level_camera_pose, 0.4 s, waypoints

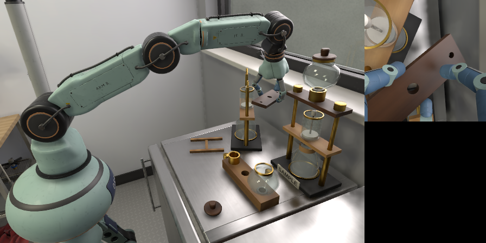R 294 358 805, 12 95 29, 96 -4 -28, 56, tips 0 -38 147, 26 15 146, -34 21 147. Base. Camera 589, -5 48 88, 99 11 0
R574589451512595529596496472056t500500500i500500500m500500500 B500500500

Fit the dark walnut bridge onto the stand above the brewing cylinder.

R571577454512593536598494483052t500503500m503497499
